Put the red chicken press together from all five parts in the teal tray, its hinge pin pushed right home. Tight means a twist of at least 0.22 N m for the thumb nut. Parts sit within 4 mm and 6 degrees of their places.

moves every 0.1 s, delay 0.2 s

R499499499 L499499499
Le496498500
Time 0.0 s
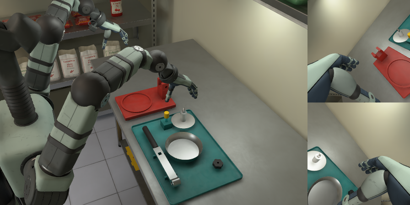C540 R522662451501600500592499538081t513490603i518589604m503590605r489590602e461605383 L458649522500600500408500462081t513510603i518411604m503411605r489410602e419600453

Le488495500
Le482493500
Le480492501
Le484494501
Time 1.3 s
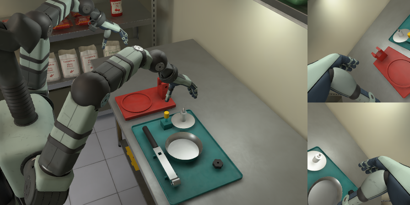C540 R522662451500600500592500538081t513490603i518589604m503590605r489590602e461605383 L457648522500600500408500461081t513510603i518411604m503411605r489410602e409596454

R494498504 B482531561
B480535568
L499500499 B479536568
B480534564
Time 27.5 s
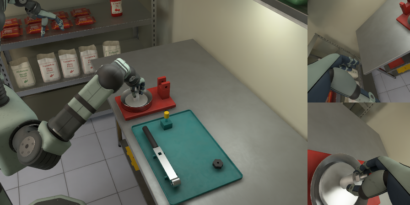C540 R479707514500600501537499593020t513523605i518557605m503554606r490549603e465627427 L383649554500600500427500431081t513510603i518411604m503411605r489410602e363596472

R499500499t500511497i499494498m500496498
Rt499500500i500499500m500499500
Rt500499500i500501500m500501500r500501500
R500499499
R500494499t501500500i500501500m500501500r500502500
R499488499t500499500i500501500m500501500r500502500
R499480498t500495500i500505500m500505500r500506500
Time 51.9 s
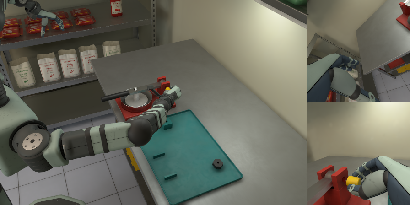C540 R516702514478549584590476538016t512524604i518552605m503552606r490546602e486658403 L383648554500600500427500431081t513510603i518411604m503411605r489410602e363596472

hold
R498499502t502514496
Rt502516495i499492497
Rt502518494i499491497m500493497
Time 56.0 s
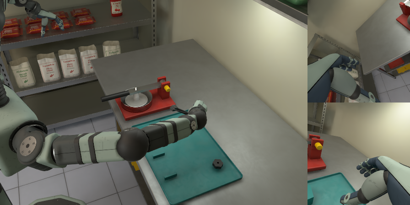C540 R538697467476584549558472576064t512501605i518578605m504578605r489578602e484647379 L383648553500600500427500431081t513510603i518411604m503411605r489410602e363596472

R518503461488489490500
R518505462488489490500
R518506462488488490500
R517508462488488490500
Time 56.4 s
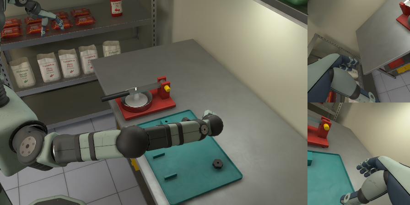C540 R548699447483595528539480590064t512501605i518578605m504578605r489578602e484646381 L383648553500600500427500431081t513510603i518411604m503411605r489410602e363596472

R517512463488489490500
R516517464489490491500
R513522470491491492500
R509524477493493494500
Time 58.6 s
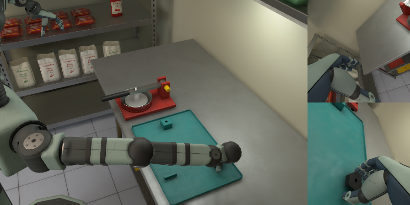C540 R560722424500600501514499599046t512507605i518566605m504565605r490566602e488666388 L384648553499600500427500431081t513510603i518411604m503411605r489410602e363596472

R498499500t500504500i500495500m500495500r500495500
Rt500505500i500495500m500495500r500495500
Rt500505500i500495500m500495500r500495500
Ri500498499m500499499r500494500
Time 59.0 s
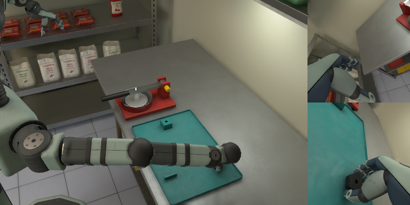C540 R560723424500600501514499599035t512511605i518559605m504559606r490559602e488666388 L383648553500600500427500431081t513510603i518411604m503411605r489410602e363596472

Rt501512498i499495498m500497498
Rt502521496i499491498m500495498
Rt502523495i499489497m500494498
Rt501522495i500486497m500491498r500499500
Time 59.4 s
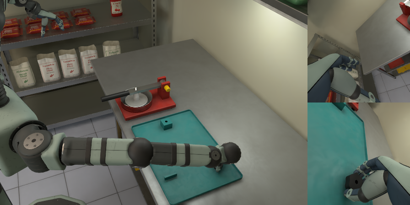C540 R560723424500600501514499599032t513514605i518559605m504559605r490554602e488666388 L383648553500600500427500431081t513510603i518411604m503411605r489410602e363596472

Rr500498500
hold
R497498500
hold
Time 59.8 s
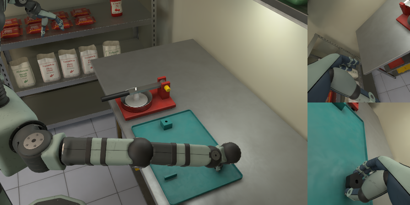C540 R560723424500600501514499599031t512514605i519558606m503558606r490552602e488666388 L383648553500600500427500431081t513510603i518411604m503411605r489410602e363596472

R497498500
hold
hold
hold
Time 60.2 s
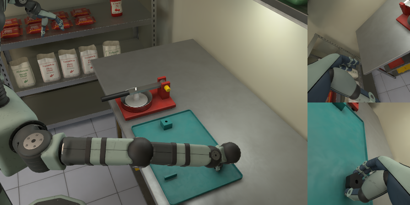C540 R560723424500600501514499599031t512514605i519558606m503558606r490552602e488665387 L383648553500600500427500431081t513510603i518411604m503411605r489410602e363596472

R497492500
R497484500500499499500
R495473502500496499500
R491465503500493500500
R487461505500489500500
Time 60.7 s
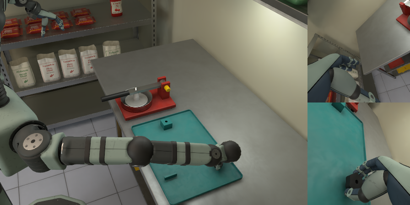C540 R559720424500600501513498599031t512514605i519558606m503558606r490552602e487663387 L384648553499600500427500431081t513510603i518411604m503411605r489410602e363596472

R483461507500486500500
R481466508500483500500
R480473508500482500500
R479478508500481500500
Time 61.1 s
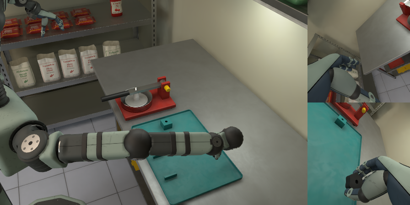C540 R554703426501600502495498600031t512514605i519558606m503558606r490552602e486653387 L383648553500600500427500431081t513510603i518411604m503411605r489410602e363596472

R478481508500481500500e498489505
R479484507500481500500
R479486508500481500500
R479487508499481500500
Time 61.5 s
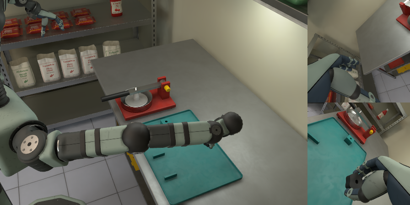C540 R546695429501600502468499595031t512514605i519558606m503558606r490552602e485649388 L384648553499600500427500431081t513510603i518411604m503411605r489410602e363596472

R478488508500482500500e498491507
R478490508500482500500e497491505
R478490508500481500500t503522495e498494508
R479491508500481500500e499496509
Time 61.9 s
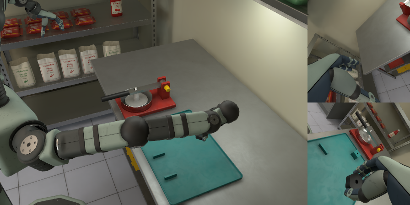C540 R540691432501600501447499585031t512514605i519558606m503558606r490552602e485646390 L384648553499600500427500431081t513510603i518411604m503411605r489410602e363596472

R480492508500481500500e499497509
R479493508500481500500e498495509
R479494508500481500500
R478494507500481500500
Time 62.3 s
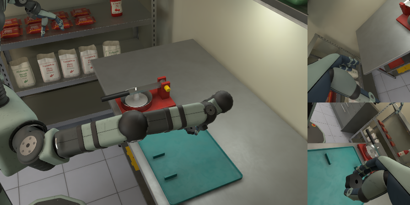C540 R530687436501600501423500564031t513514605i519558606m503558606r490552602e483642393 L383648553500600500427500431081t513510603i518411604m503411605r489410602e363596472

R479493508500481500500
R479494508499481500500
R479495508500481500500
R479496507500481500500
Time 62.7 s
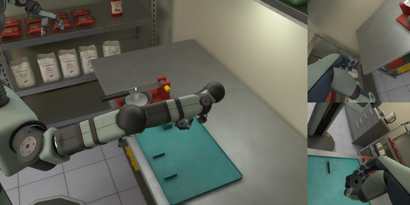C540 R522685439501600501408500540031t513514605i519558606m503558606r490552602e482639397 L383648553500600500427500431081t513510603i518411604m503411605r489410602e363596472

R479496507500482500500
R479496507500482500500t501522495i498486496
R480497508500481500500
R480497508500481500500
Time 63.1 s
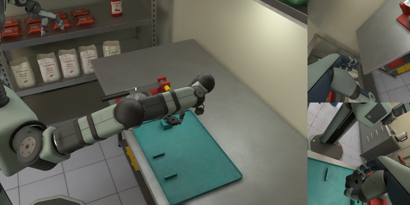C540 R515683442501600501401500517031t513514605i519558606m503558606r490552602e481637399 L383648553500600500427500431081t513510603i518411604m503411605r489410602e363596472

R480498508500481500500e493489513
R479498508500481500500e490486514
R479498507499481500500e489486515
R480498507500482500500e489488515
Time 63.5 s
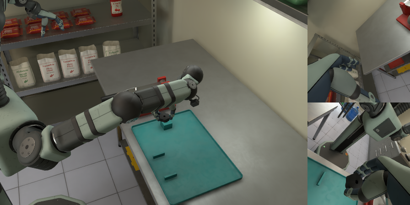C540 R506683446500600501401501486031t513514605i517558606m503558606r490552602e477631404 L384648553499600500427500431081t513510603i518411604m503411605r489410602e363596472

R480499507500482500500e488488515
R480500507500481500500t500522495m501491497
R480501507500481500500
R482503507500483500500e489492516
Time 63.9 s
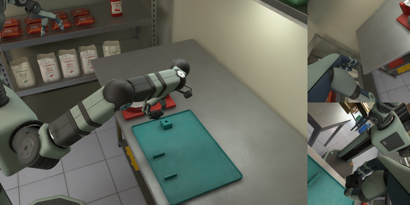C540 R498682449500600501408501460031t513514605i517558606m503558606r490552602e472626410 L383648554500600500427500431081t513510603i518411604m503411605r489410602e363596472

R485506506500486500500e488492517
R489507503500490500500e491496513
R493506501500494500500
R497503500
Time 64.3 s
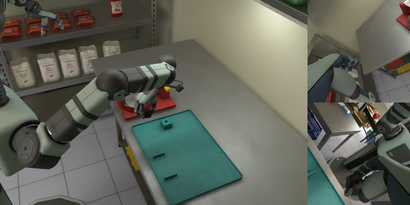C540 R492684452500600501419501441031t512514605i517558606m504558606r490552602e468623415 L383648554500600500427500431081t513510603i518411604m503411605r489410602e363596472

R498501500
hold
hold
hold
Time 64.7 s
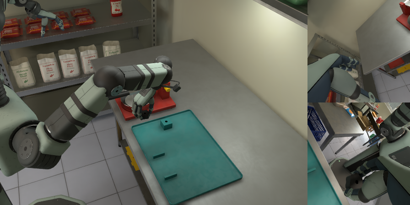C540 R490686452500600501422500437031t512514605i517558606m504558606r490552602e466622417 L383648554500600500427500431081t513510603i518411604m503411605r489410602e363596472

hold
R500500499
R501500498
hold
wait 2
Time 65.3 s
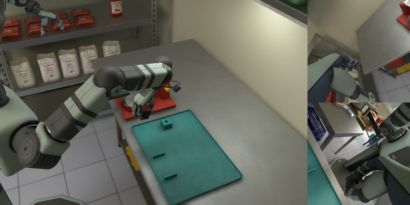C540 R491686452500600501422500437031t512514605i517558606m504558606r490552602e467622417 L383648554500600500427500431081t513510603i518411604m503411605r489410602e363596472

B501499504
B503498514
B507495529
B510493544
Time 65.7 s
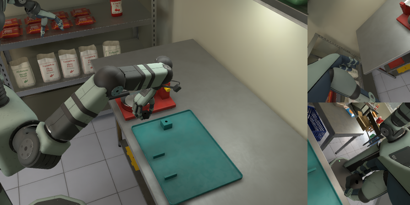C540 R491686454500600501423501436031t512514605i517558606m504558606r490552602e467622418 L382648554500600500428500430081t513510603i518411604m503411605r489410602e363596472

B514491556
B516489566
B517488572
B517488574
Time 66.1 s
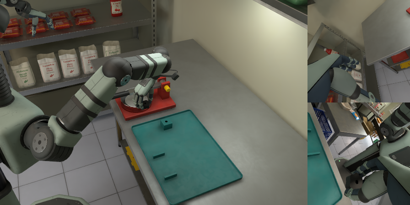C540 R490686474500600501434500425031t512514605i517558606m504558606r490552602e472623436 L367649556500600500440500420081t513510603i518411604m503411605r489410602e361596473

B517489572
R498499499 B516489567
B514491558
B512492547
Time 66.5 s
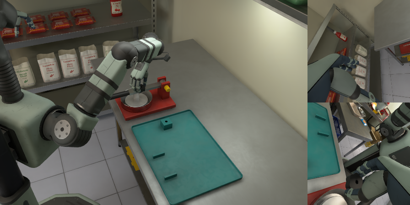C540 R485686498500600501449500414031t512514605i517558606m504558606r490552602e474622454 L349648556500600500456500410081t513510603i518411604m503411605r489410602e358596472

B508495533
B504497518
hold
hold
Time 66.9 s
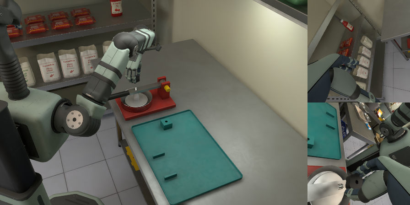C540 R479686514500600500460500408031t512514605i517558606m504558606r490552602e474622470 L337649554500600500468500405081t513510603i518411604m503411605r489410602e356596472

hold
hold
hold
hold
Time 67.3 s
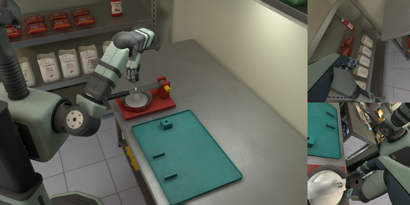C540 R479686514500600501461501408031t512514605i517558606m504558606r490552602e474622471 L336648553500600500468500405081t513510603i518411604m503411605r489410602e356596472

hold
hold
R500502498
R500505498
R500508498
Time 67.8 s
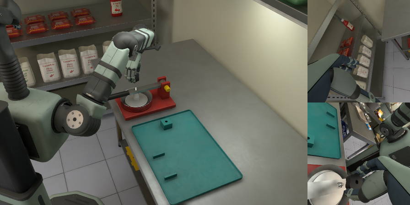C540 R479686514500600501460501408031t512514605i517558606m504558606r490552602e474622471 L336648553500600500468500405081t513510603i518411604m503411605r489410602e356596472

R499509497
R499509497
R500508497501500499500
R500508497
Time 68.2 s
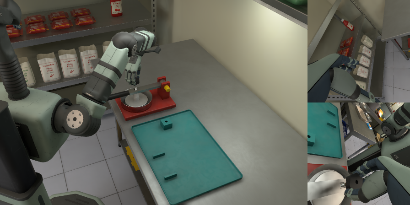C540 R479690513500600501460500408031t512514605i517558606m504558606r490552602e473623473 L336648553500600500468500405081t513510603i518411604m503411605r489410602e356596472

R500507497
R499505498
R499503499
R500503499
